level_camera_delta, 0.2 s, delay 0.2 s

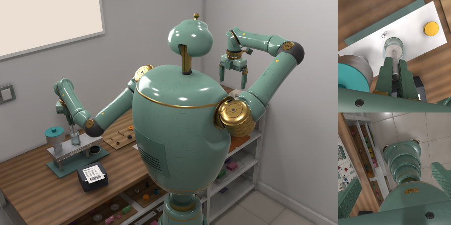R 269 636 1418, 0 100 0, 67 0 -74, 110. L -523 875 1501, 0 99 11, 100 0 4, 9. Base. Camera 1113, -1 48 87, 100 3 0

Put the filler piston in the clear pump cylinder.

R500500500 L500510500500500500497 B500500500
